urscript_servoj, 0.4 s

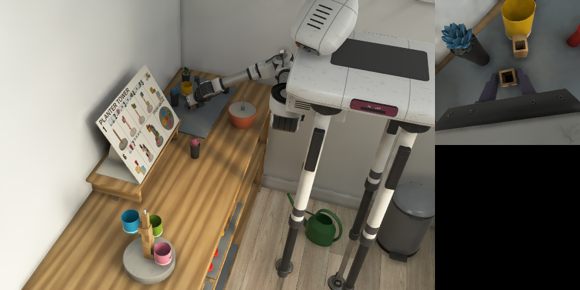R joints 84 93 -115 103 -138 51 82, 739 -377 810, 50 -41 -77, -63 -78 0, 40. Torso joints 653. Base. Camera 129 1384 2164, 19 -73 -66, -96 -29 4
servoj([1.4701, 1.6156, -2.0063, 1.7892, -2.4017, 0.8829, 1.4369])
rq_move(161)
set_torso([0.653])
set_base([0.000, 0.000, 0.0000])

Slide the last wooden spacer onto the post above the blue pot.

servoj([1.4718, 1.6216, -2.0022, 1.7933, -2.3946, 0.8849, 1.4342])
rq_move(254)
set_base([0.000, 0.000, -0.0001])
